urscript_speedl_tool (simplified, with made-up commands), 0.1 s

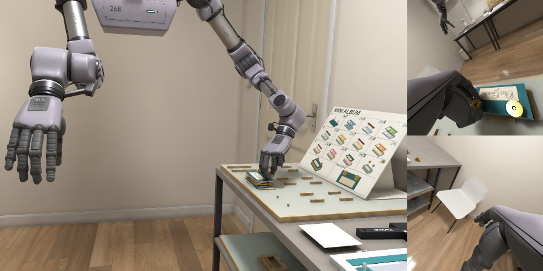R -287 162 602, 0 100 0, 23 0 -97, 96, tips 15 -12 123, 26 105 124, 5 106 125, -16 106 122, -40 102 103. L 234 290 1073, 1 100 0, 71 -1 71, 16, tips 14 -32 124, 22 -63 125, 5 -63 125, -12 -43 56, -28 -40 51. Base. Camera 1154, 0 15 99, 100 -3 0

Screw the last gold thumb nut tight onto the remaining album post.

right: speedl(in_tool([0.000, 0.000, 0.000, 0.00, 0.00, 0.00]), a=5)
right: rq_move(0)
right: set_thumb([0.000, 0.000, 0.000])
right: set_index([0.000, 0.000, 0.000])
right: set_middle([0.000, 0.000, 0.000])
right: set_ring([0.000, 0.000, 0.000])
right: set_little([0.000, 0.000, 0.000])
left: speedl(in_tool([0.000, 0.000, 0.000, -0.03, 0.02, 2.20]), a=5)
left: rq_move(250)
left: set_thumb([0.000, 0.000, 0.000])
left: set_index([0.000, 0.000, 0.000])
left: set_middle([0.000, 0.000, 0.000])
left: set_ring([0.000, 0.000, 0.000])
left: set_little([0.000, 0.000, 0.000])
set_base([0.000, 0.000, 0.00])
